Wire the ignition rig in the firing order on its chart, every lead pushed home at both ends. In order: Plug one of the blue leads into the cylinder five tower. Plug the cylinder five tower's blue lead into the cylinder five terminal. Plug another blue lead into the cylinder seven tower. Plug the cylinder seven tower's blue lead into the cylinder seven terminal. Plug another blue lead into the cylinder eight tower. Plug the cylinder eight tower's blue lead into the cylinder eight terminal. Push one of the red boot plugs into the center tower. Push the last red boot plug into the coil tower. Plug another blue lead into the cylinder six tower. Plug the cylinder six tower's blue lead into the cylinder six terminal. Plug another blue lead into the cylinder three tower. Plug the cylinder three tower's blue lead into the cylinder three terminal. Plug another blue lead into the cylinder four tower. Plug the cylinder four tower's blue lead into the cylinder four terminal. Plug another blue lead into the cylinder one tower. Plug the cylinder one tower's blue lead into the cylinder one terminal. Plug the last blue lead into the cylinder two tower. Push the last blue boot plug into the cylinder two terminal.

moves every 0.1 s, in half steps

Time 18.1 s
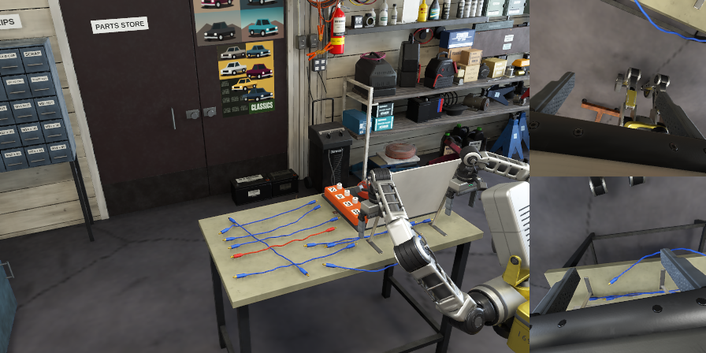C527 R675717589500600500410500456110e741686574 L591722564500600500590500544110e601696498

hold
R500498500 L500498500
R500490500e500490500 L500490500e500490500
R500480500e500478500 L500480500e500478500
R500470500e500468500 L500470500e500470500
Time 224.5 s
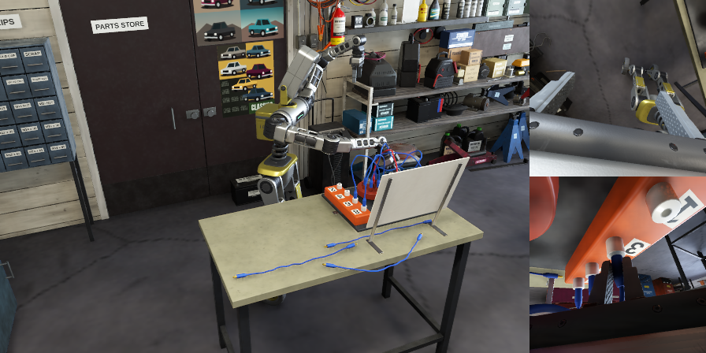C527 R671765751554581476541499591015e575710739 L628662864500600500458500409110e580642905

R495546498
R495538498
R497518499503500505500
R500500500501500502500
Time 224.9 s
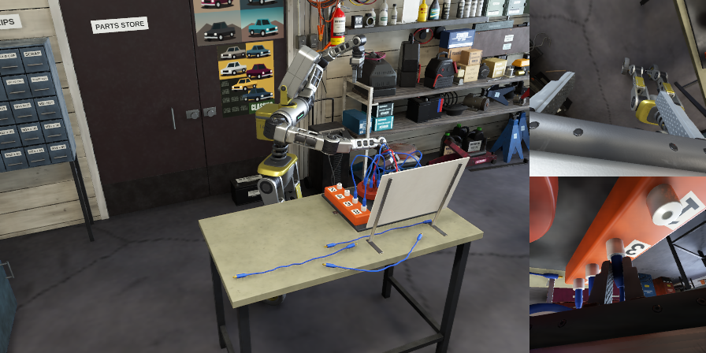C527 R671765751554581476542500591015e575710739 L628663863500600500458500409110e580642905

R500494500
hold
hold
hold
R500502500
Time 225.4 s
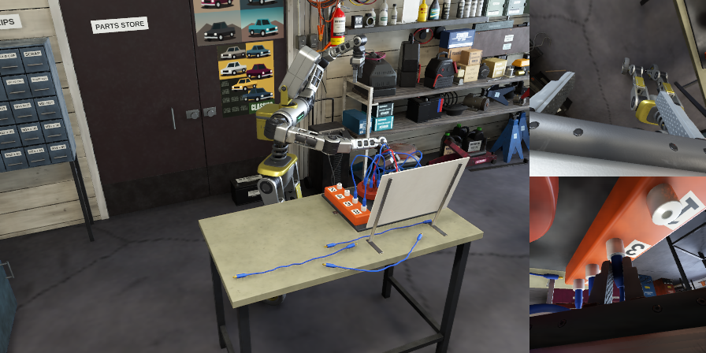C527 R671765751553581476542500591015e575710739 L628663863500600500458500409110e580642905

R497508499500500500510
R497510499500500500506
hold
hold
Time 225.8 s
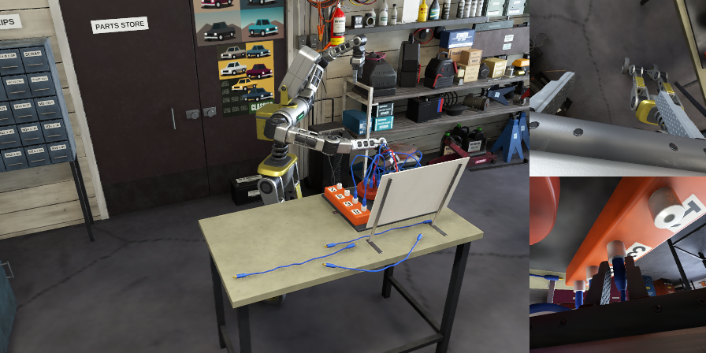C527 R670766751553581476542500591021e575711739 L628663863500600500458500409110e580642905

R498498501
R488478507e498482480
R475456513501500497500
R458448523
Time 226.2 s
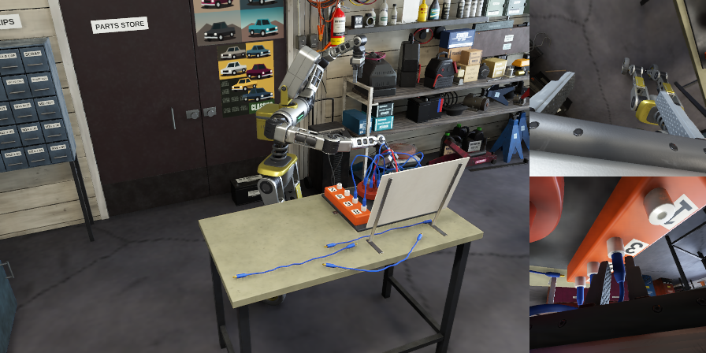C527 R668761752553581476542500591021e574707734 L628663863500600500458500409110e580642905

R442452532
R431454540
R423458547e490476469
R418460550
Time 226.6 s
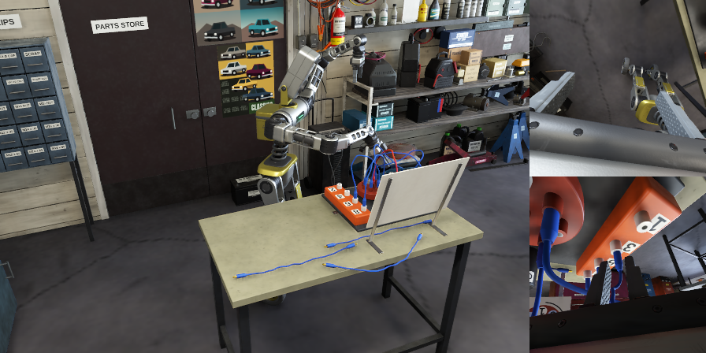C527 R656752759554581476542499591021e570703725 L628663863500600500458500409110e580642905

R413466545
R408470532
R403476514
R403484489499498503500e469486451
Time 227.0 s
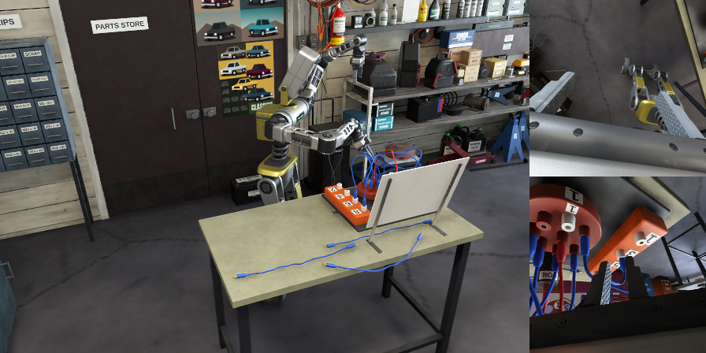C527 R636745768554581476542499591021e567701719 L628663863500600500458500409110e580642905

R404490470500494504500 Le498496501
R405496456501484511500
R410498449501474515505
R417502440501470518500
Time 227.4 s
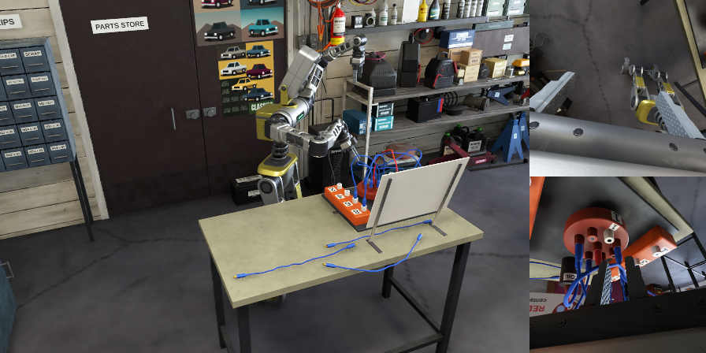C527 R613743759552584483531501595026e554698704 L628663863500600500458500409110e580641905

R426500431501468515500
R447500420503468514500
R470502412503468514500
R499504411502470512500
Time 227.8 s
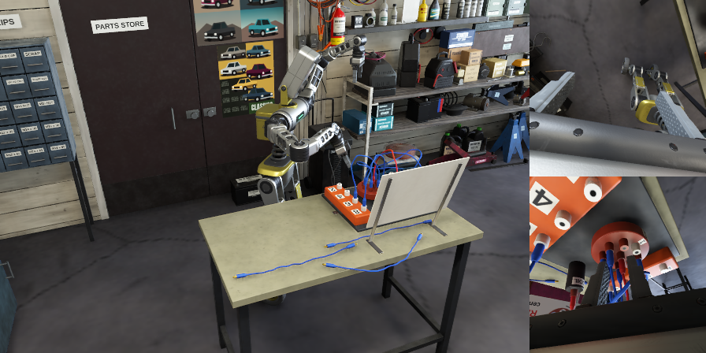C527 R601743743545589496507501600026e530697690 L628663863500600500458500409110e580642905

R521504418503472510500
R529502432501480506500
R526502447501488502500
R514500472500494500500
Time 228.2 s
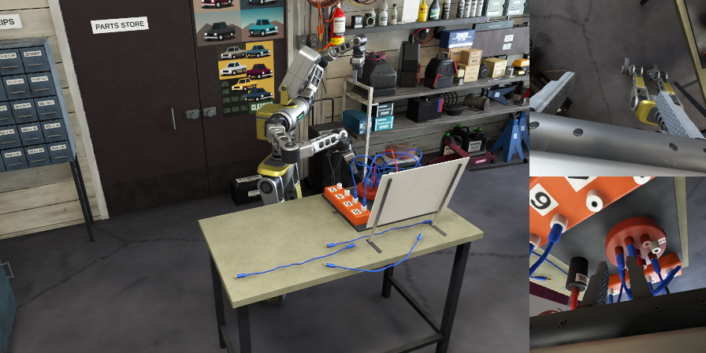C527 R606744728541591504492499600026e523697688 L628663863500600500458500409110e580642905

R504500491
hold
hold
hold
R519500494494492510496
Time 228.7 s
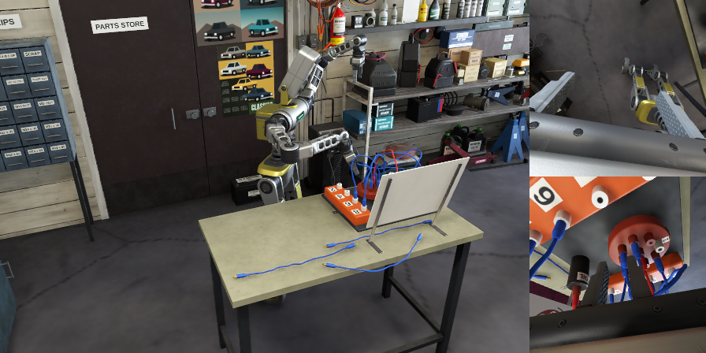C527 R607744727541591504491500600026e522698687 L628663863500600500458500409110e580642905

R536500487488482520500
R551502486493474515500
R559504486500468504500e546498518
R564506492507470492500e533506514
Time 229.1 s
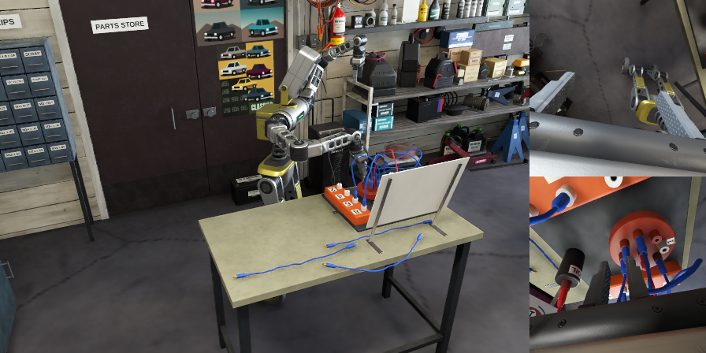C527 R617744724531595506473502596022e534697691 L628663863500600500458500409110e580641905

R565510503511476483500e525516512
R564524517508486486500
R560534526
R546538525
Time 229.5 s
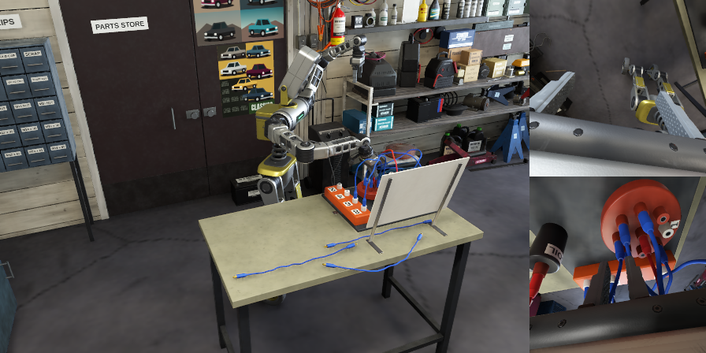C527 R631748727537592516462499593022e542700695 L628663863500600500458500409110e580642905

R529540516
R520536507
R515532506
hold
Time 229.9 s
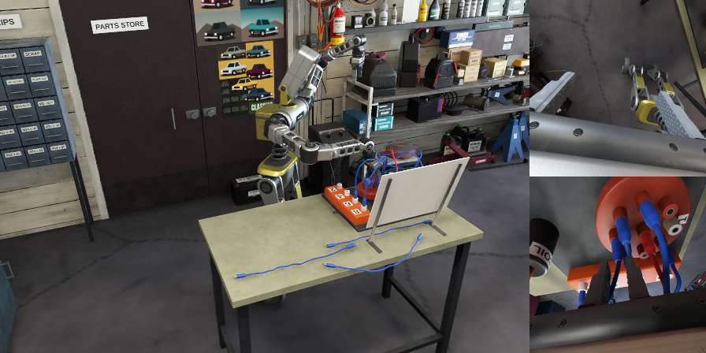C527 R635754728537591516462500593022e546703698 L628662863500600500458500409110e580642905

R505518504
R505516504
hold
R506516503500500500487
hold
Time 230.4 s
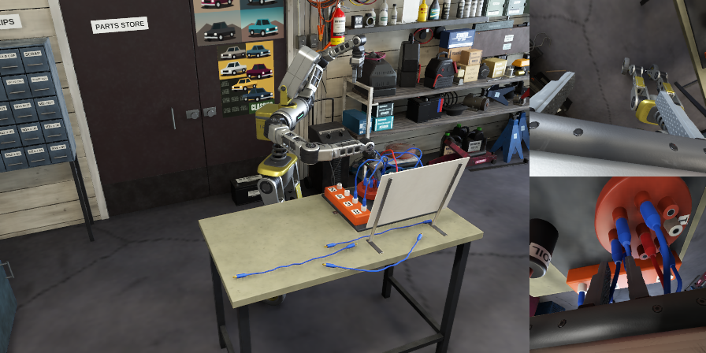C527 R635754729537592516462500592022e546703699 L628662863500600500458500409110e580642905

hold
hold
R507516501499502498500
hold
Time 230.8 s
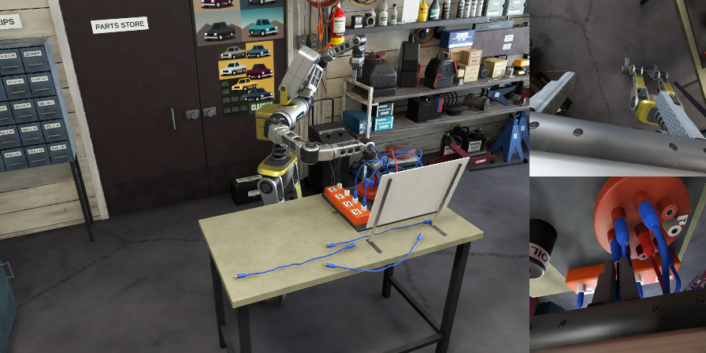C527 R635754729537592516462499592007e546703699 L628662863500600500458500409110e580642905

hold
R505514502499500498495
hold
hold
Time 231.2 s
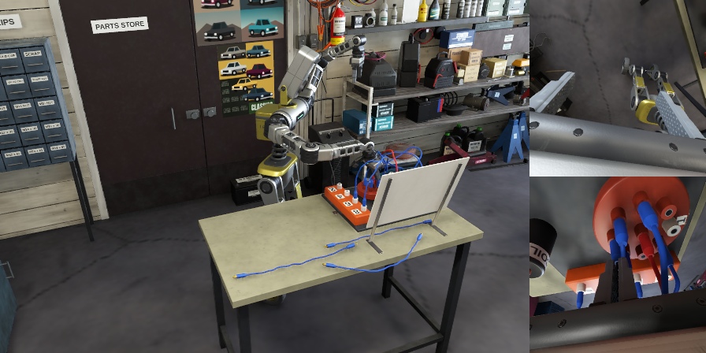C527 R635754729537592516462499592005e546703699 L628662863500600500458500409110e580642905

hold
R506518499498502501500
R504526500
R503536501497502504500
R502546499498502505500
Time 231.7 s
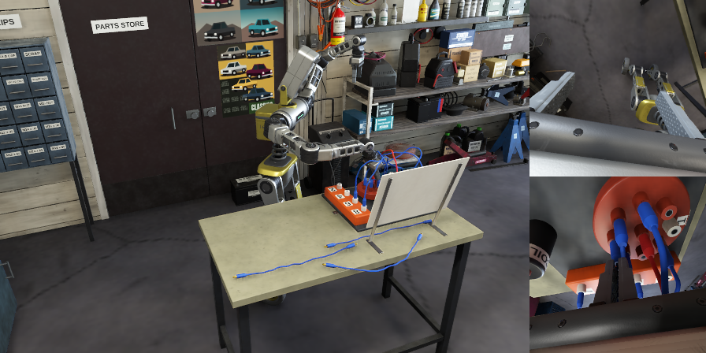C527 R635755729537592516462499593005e547703699 L628662863500600500458500409110e580642905

R500554500499502507500
R500552500
R500548500497500506500
R504534500497500504500
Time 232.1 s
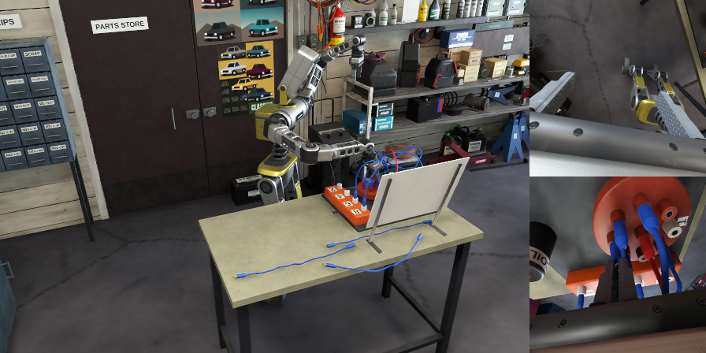C527 R635755729536592516463499593005e547704699 L627662864501600500458500409110e580642905

R506520499498500501500
R506518499
hold
hold
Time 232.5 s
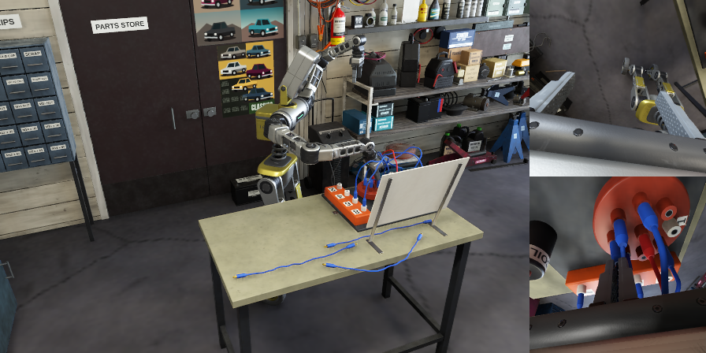C527 R635755729536592516462499593005e547704699 L628662863500600500458500409110e580642905

R504502498500500500500
hold
R504508500
hold
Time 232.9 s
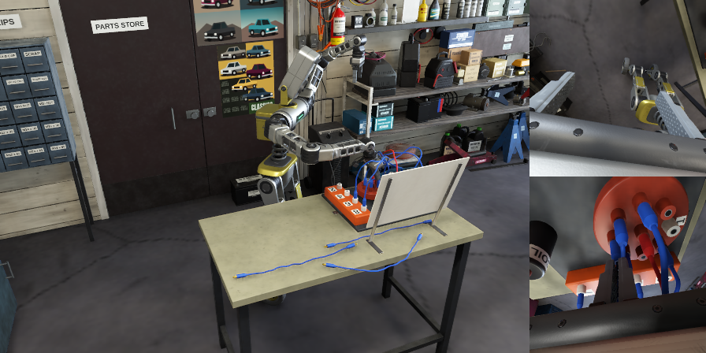C527 R635754729535592516462498592005e547703699 L628662863500600500458500409110e580642905

hold
hold
R502502499500500500500
hold
hold
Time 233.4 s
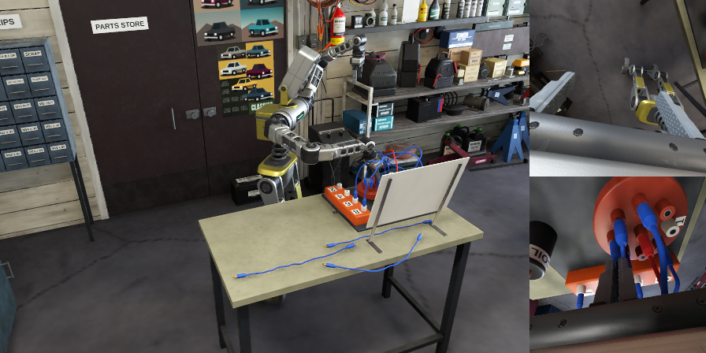C527 R635754729535592516462498592005e547703699 L628662863500600500458500409110e580642905

hold
R500500500500500500500
hold
R502502499
hold
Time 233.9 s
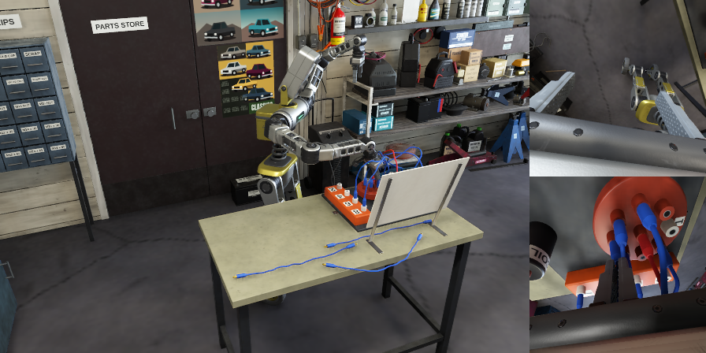C527 R634754729534593517462498592005e547703699 L628663863500600500458500409110e580642905

R502502499499500498512
hold
hold
R498502501499502498500
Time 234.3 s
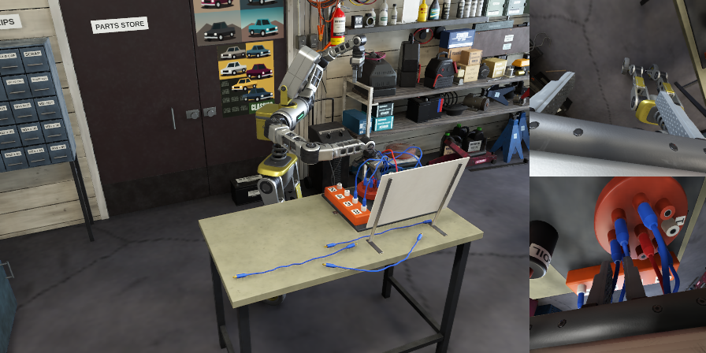C527 R634753729535592516462498592017e547703699 L628662863500600500458500409110e580642905

R492498498498502496500
R476484493496500497500
R456466486496498500500
R442464482492492502500
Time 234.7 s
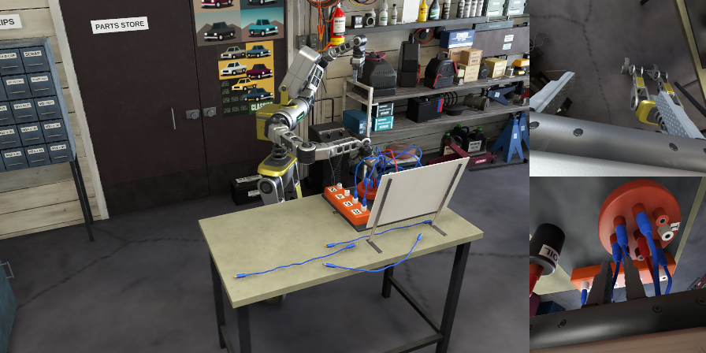C527 R628748727536592514461501592017e542701695 L628663863500600500458500409110e580642905

R438476486485482501500
R439490492479474503500
R441498496477474504500
R441502500476474506500
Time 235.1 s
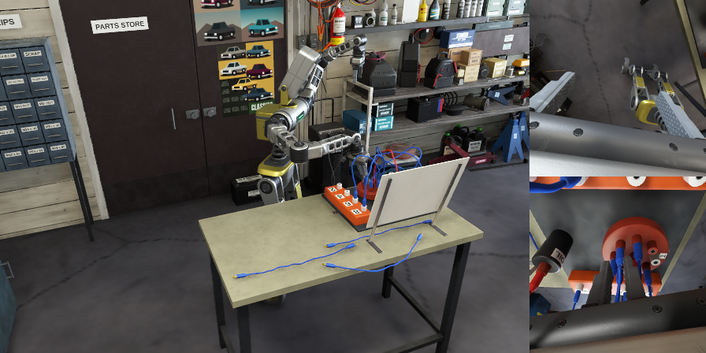C527 R615746725532594505445514582017e533699691 L628663863500600500458500409110e580642905

R442504507476474506500
R444506510479472507500
R444508515479472507500e483490493
R444510515479474507500e485488494
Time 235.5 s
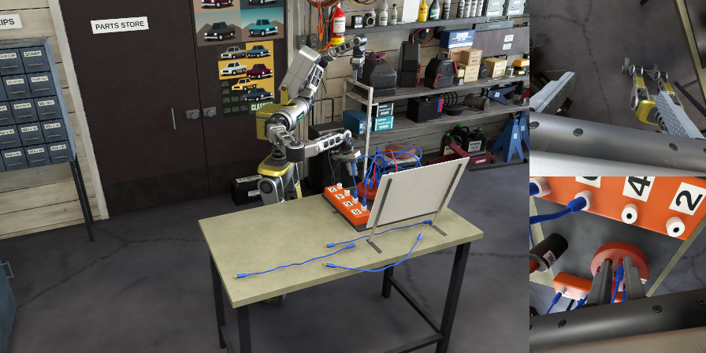C527 R602748728528596496429524566017e528697689 L628663863500600500458500409110e580641905

R443510517481476508500e489490497
R458508511486482508500
R482502505
R496500502
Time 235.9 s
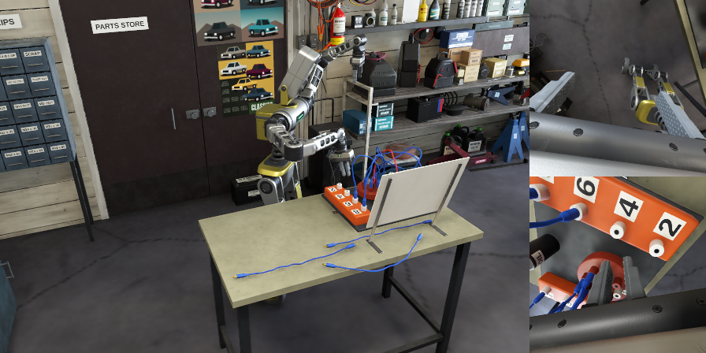C527 R595749730525596490421526556017e527695689 L628663863500600500458500409110e580642905

R501500502
R501500502500500500505
R492500490505504497500
R480500477510512492500
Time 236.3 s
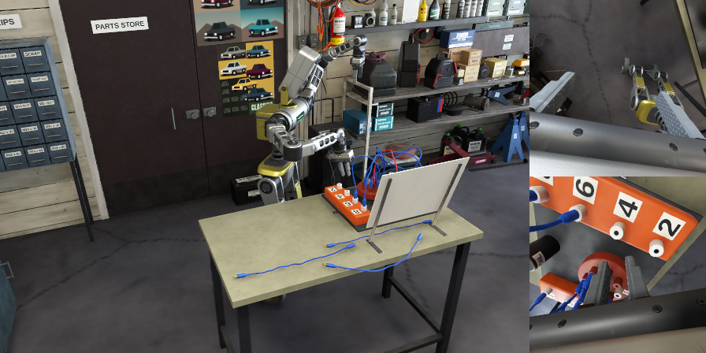C527 R594749729526596492423526559022e525696688 L628663863500600500458500409110e580642905

R469500464515520490500
R466500459520526487500
R466500455523528488500
R470500453524526489500
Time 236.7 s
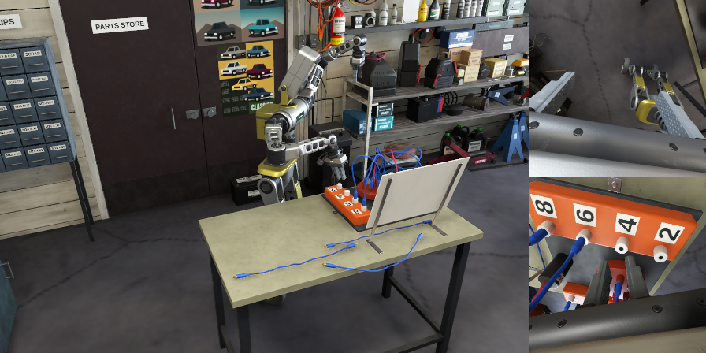C527 R587749720534594500438522575022e507697685 L628663863500600500458500409110e580642905

R474500453524526489500
R479502450524526489500
R490500448522526490500
R502500446525526491500
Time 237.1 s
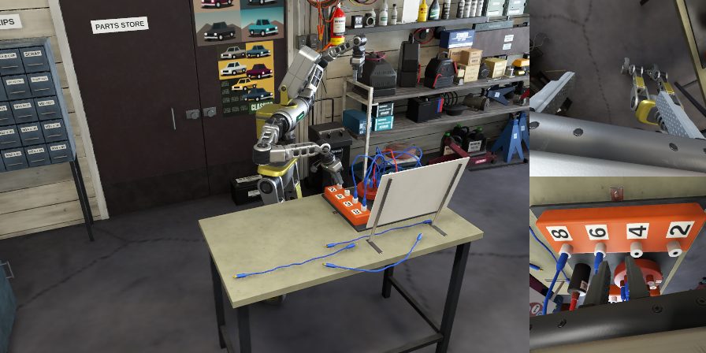C527 R584749709542590509456512589022e491697687 L628663863500600500458500409110e580642905

R524500453526524493500
R545498462522522495500
R560504481516516496500
R565516503
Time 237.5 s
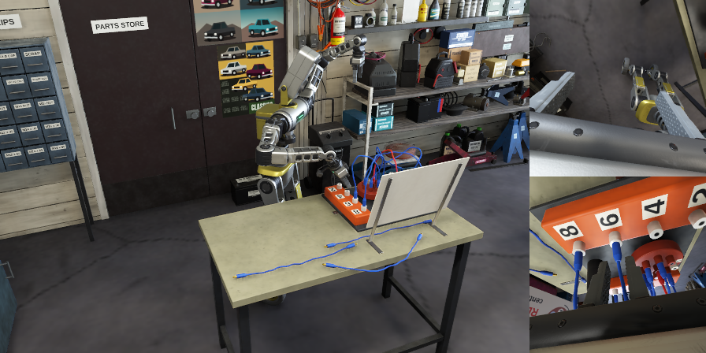C527 R594749702548586516469499595022e494698686 L628663863500600500458500409110e580642905

R555528513
R538534511e542504498
R524532507e530504500
R516524505
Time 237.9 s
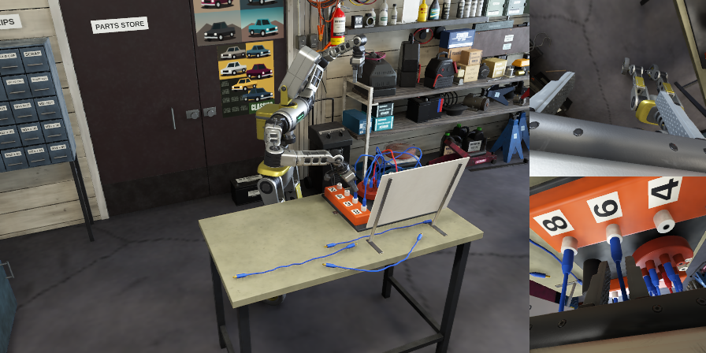C527 R602756705548587516469500595022e504700686 L628663863500600500458500409110e580642905

R509516504
R503506501
hold
hold
R500500500500500500478
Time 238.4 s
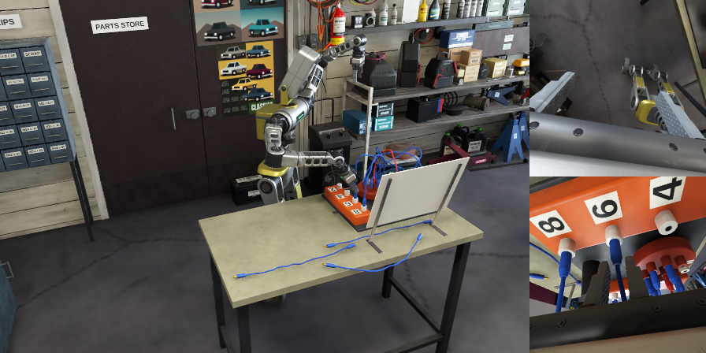C527 R602757705548586516469500595022e505701686 L628663863500600500458500409110e580642905

hold
R497504499498500501500
R498510501
R498518501499500503500
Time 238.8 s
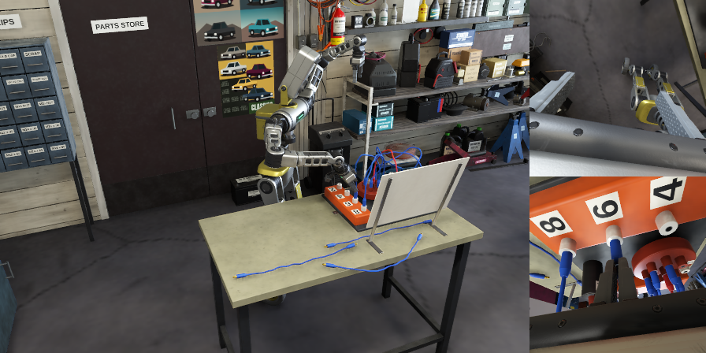C527 R602757705548586515469501595004e505701686 L628663863500600500458500409110e580642905

R496528502501500506500
R496536500500500509500
R496538500
R496536502499500507500
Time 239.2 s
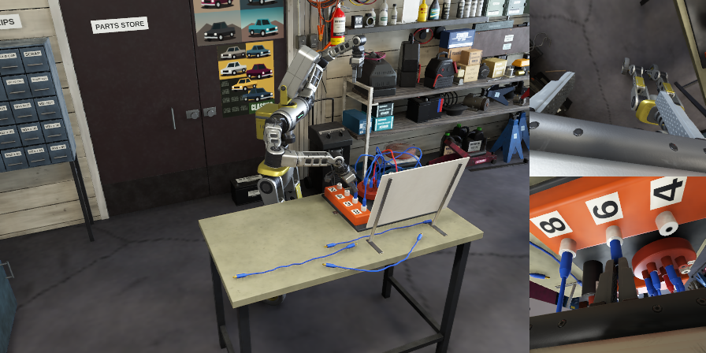C527 R602757705548586515469501595004e505701686 L628663864500600500458500409110e580641905

R498522501500500504500
R500508500501500502500
R500504500
hold
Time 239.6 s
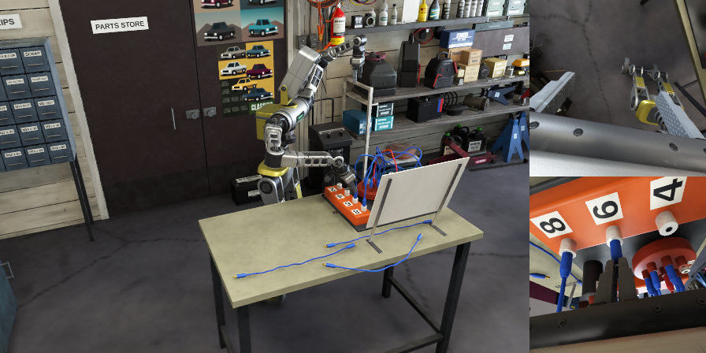C527 R602757705548586515469501595004e505701686 L628663863500600500458500409110e580642905

hold
hold
R500510500
R500516500499500503511
R500518500
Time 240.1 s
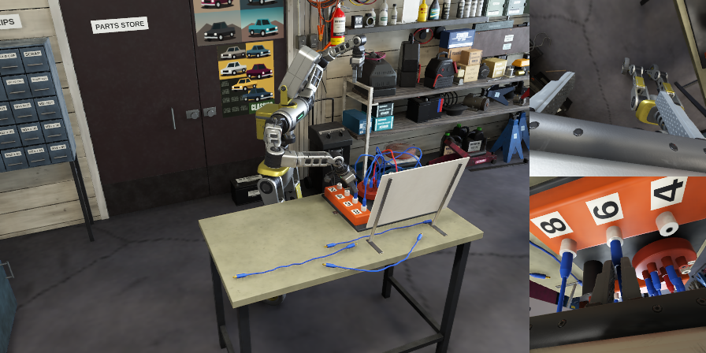C527 R602759705547587515469501595015e505701686 L628663863500600500458500409110e580641905

hold
hold
R496498500
R481494494
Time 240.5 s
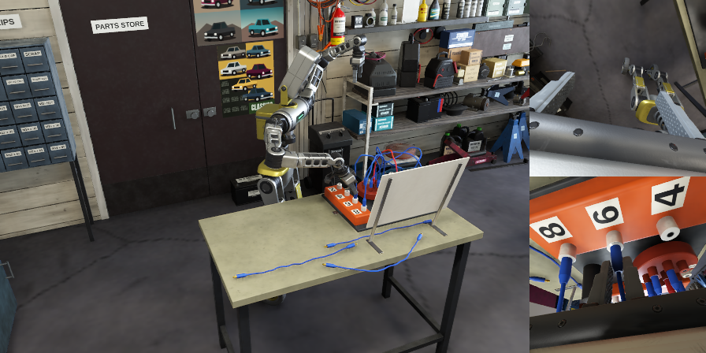C527 R601759705547587515469501595015e505701686 L628663863500600500458500409110e580642905

R463490486502500499531
R440490478504502498500
R422492474504506498500
R412496473509514500500
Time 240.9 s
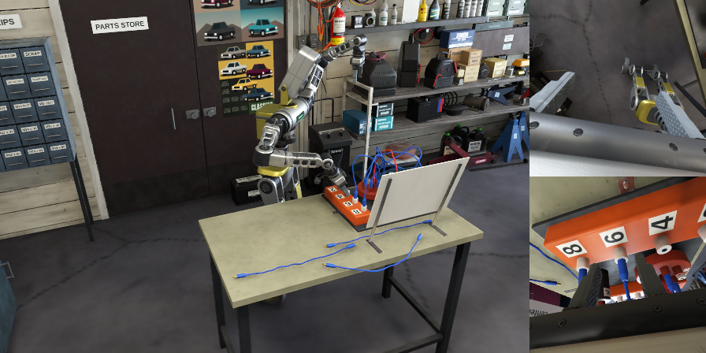C527 R587757700549586515473499596046e492699687 L628663863500600500458500409110e580642905

R408500470514522501500
R418516472517526502500
R432532476514522501500
R451538481510514501500
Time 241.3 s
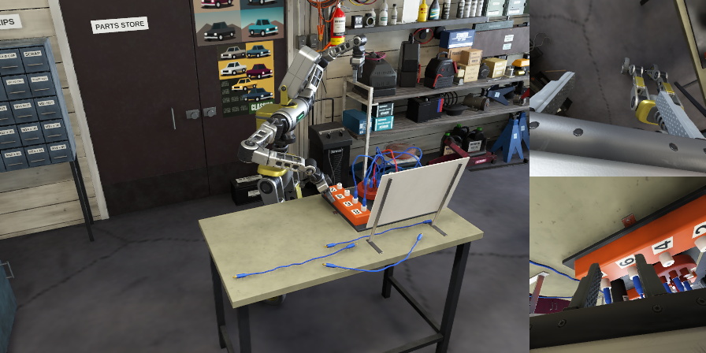C527 R571762694551585516489488599046e475695692 L628663863500600500458500409110e580642905

R467532486504508500500
R482520492503504501500
hold
R500502500500500500500
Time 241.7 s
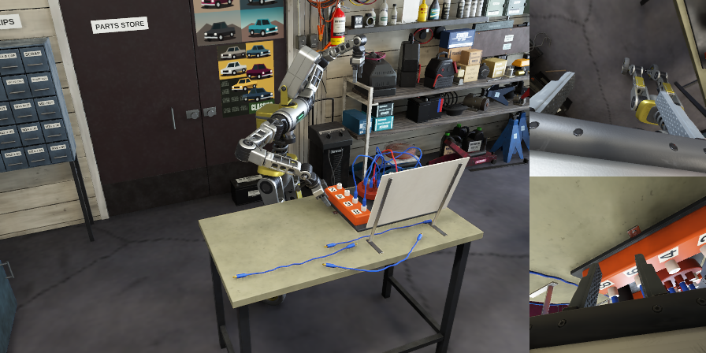C527 R567765693551584516492486599046e472694693 L628663863500600500458500409110e580642905

hold
hold
B501500500
B510500500
B524500500
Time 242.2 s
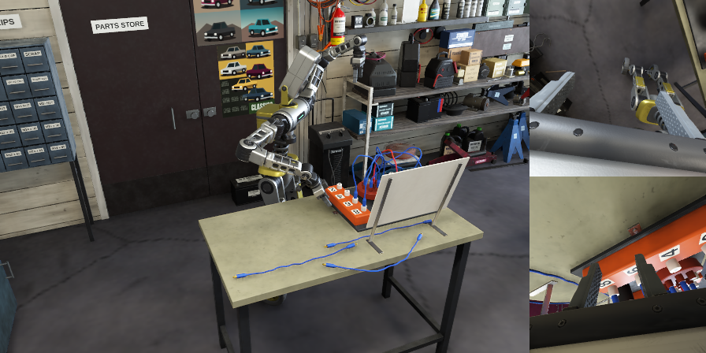C527 R569765692551584516492486599046e473694692 L630662863501600500458500409110e581642904

B539500500
B547500500
B546500501
B535500501
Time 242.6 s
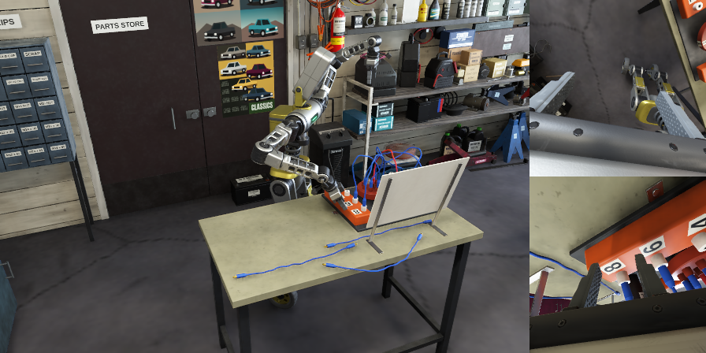C527 R588766684551585516492486599046e490694685 L649663854500600500458500409110e598642897

B519500500
hold
hold
R498498501
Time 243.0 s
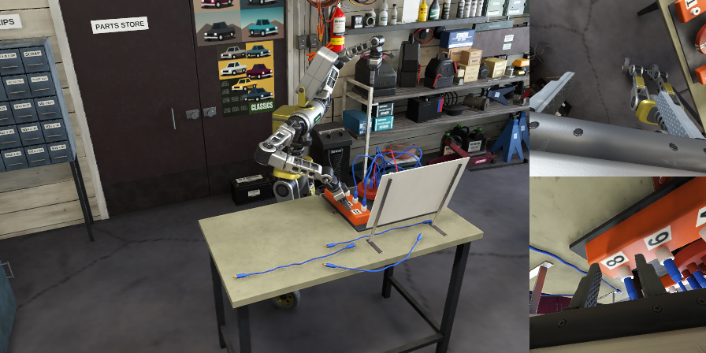C527 R590765683551584516492486599046e495694683 L650662853500600500458500409110e602642894

hold
hold
hold
hold
R499500498500502500500
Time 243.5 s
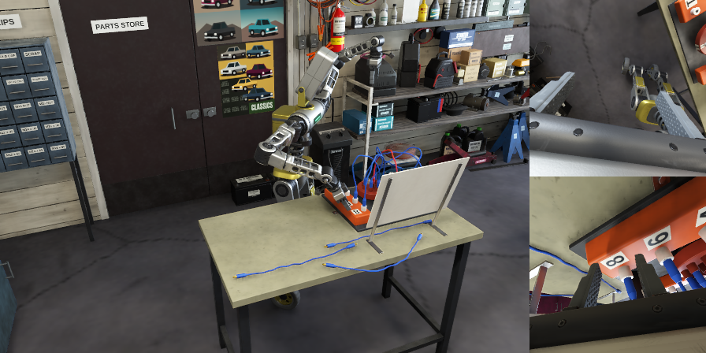C527 R590765683551584516492486599046e494694683 L650663853500600500458500409110e602642895

R501502493504506503500
R500506484510516506500
R501510472518526508500
R500514463525538512500
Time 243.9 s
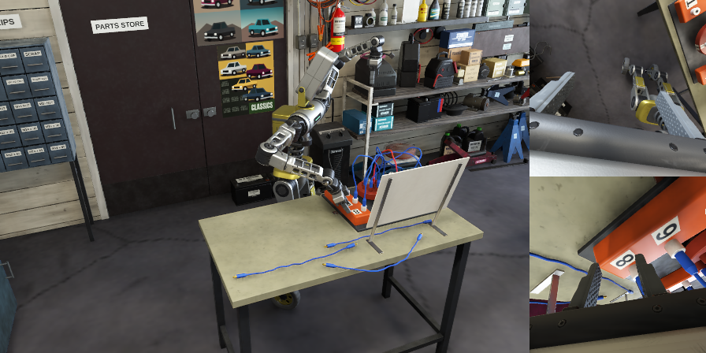C527 R590766679550585517503479598046e496695682 L650663853500600500458500409110e602642895

R503516455531548515500
R503516451539556517500
R502516446545564519500
R505516443549572519500
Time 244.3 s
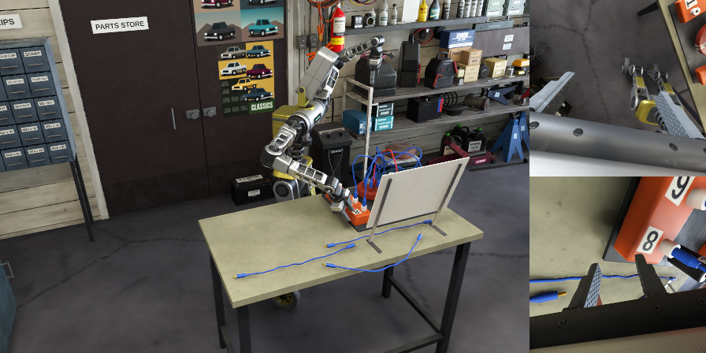C527 R590770667547586522551454573046e501697680 L650663853500600500458500409110e602642895

R508514443553576517500
R508512443559580516500e528526494 Le500500500
R507512446563582516500e528536496
R503514448567582514500
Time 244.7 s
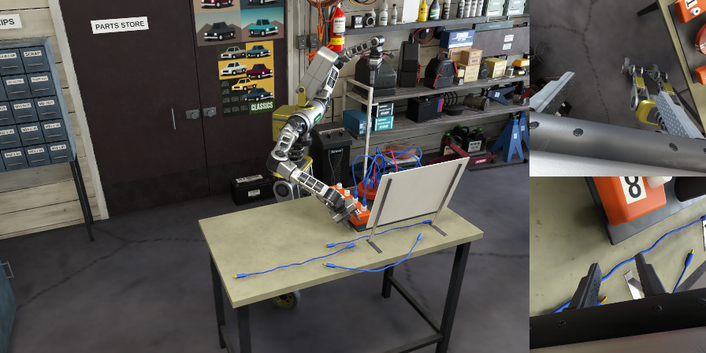C527 R592773655553579530582443506046e508702678 L650663853500600500458500409110e602641895

R503510448566580512500
R502508449565576510500
R498506451563572507500e519534501
R493506454561566503500e514536504
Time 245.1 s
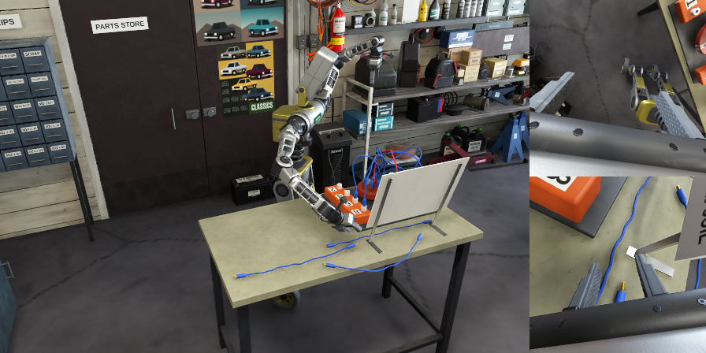C527 R592775645566567533569463438046e513709678 L650663853500600500458500409110e602642895

R489508458557558503500e511532508
R489506463550550500500
R487506468543542499500
R487506473534534500500
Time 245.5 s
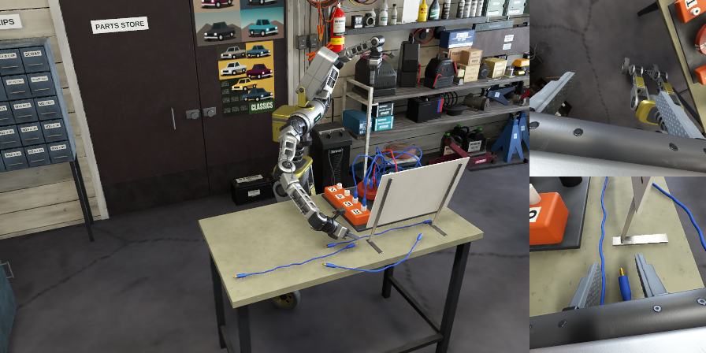C527 R589776638577556530544489411046e516715679 L650663853500600500458500409110e602642895

R489504481524524498500
R493502488515516499500
hold
hold
